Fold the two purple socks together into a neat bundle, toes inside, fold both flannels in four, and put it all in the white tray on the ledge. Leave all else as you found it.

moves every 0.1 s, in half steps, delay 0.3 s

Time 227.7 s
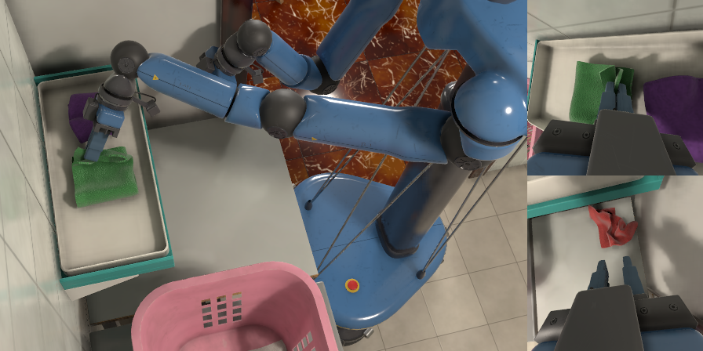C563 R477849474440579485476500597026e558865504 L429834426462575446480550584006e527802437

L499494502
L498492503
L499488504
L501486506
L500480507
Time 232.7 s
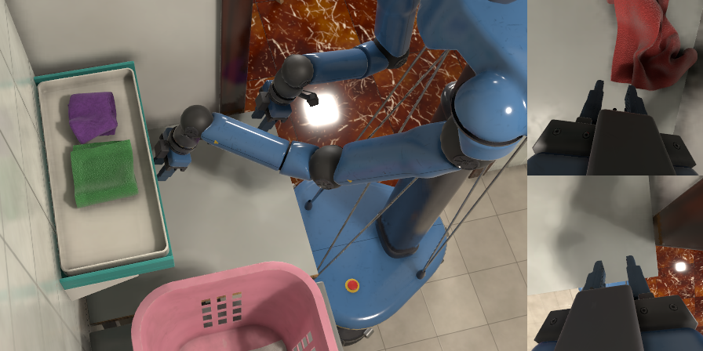C563 R520896485467594492476500597036e604869528 L458903453458590490476500597036e558851432

R500500500 L467528494504502501500
L465536495506502502500
L475538497504502501500
L488532499
L498522499
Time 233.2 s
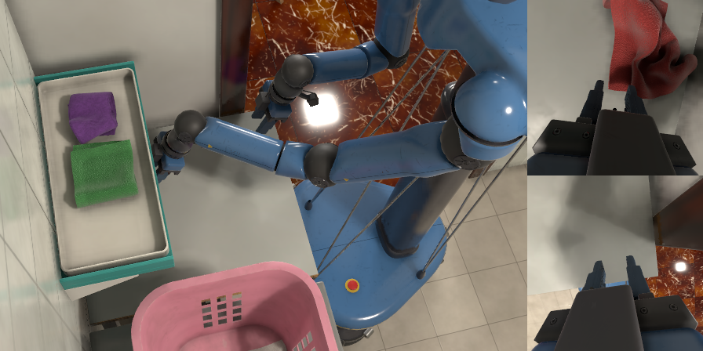C563 R520896485467594492476500597036e604869528 L452908452457590493478497597036e552845432

L501514498
hold
hold
L500506500
hold
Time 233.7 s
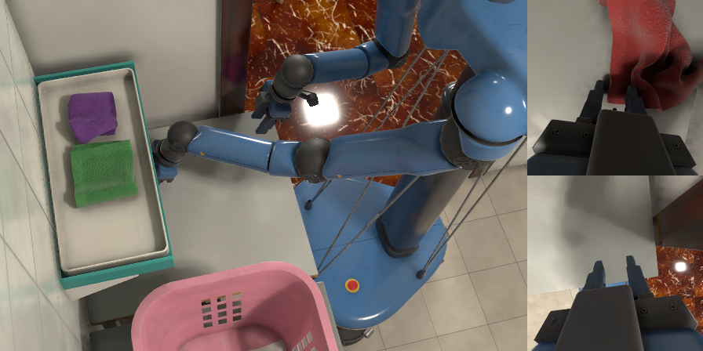C563 R520896485467594492476500597036e604869528 L449914451456590494478496598036e549843432

L501506498500500500500
hold
hold
L502506501498500499464
L499506504
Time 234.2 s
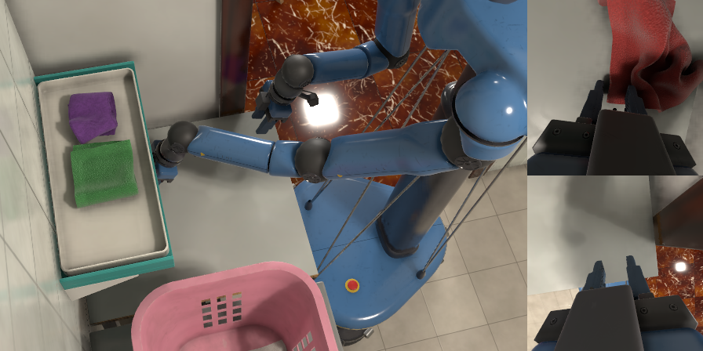C563 R520896485467594492476500597036e604869528 L449914451456590495478495597036e549843432

L499506509
L498506510
L499506509
L501506508
L500508510
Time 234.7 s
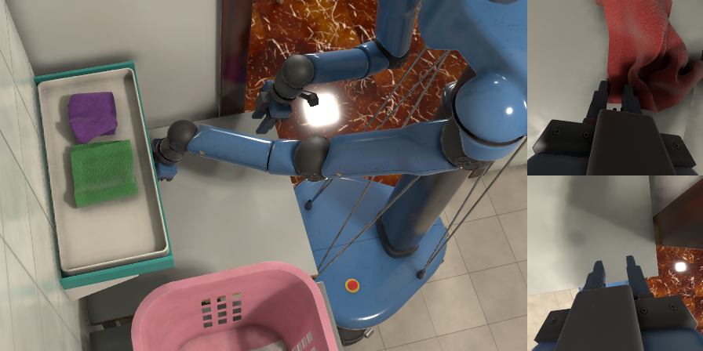C563 R520896485467594492476500597036e604869528 L448914453456590495478495597011e548841433

L500508507
hold
hold
hold
hold
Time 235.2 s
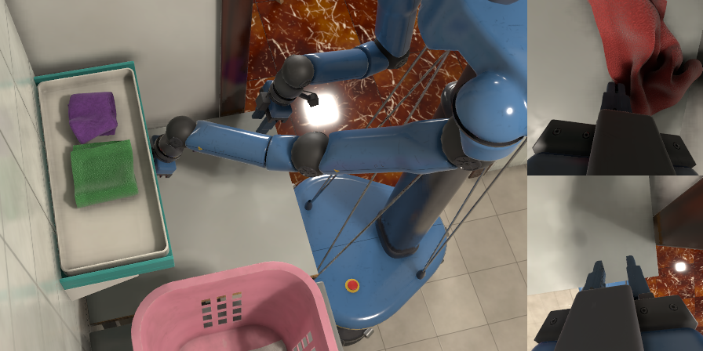C563 R520896485467594492476500597036e604869528 L448913455456590494478496597003e547839435

hold
hold
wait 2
R500502500501498498500 L517502500501498498500
R501502498501494498500 L533492499501494498500
R504502498500488497500 L555478495500490500500
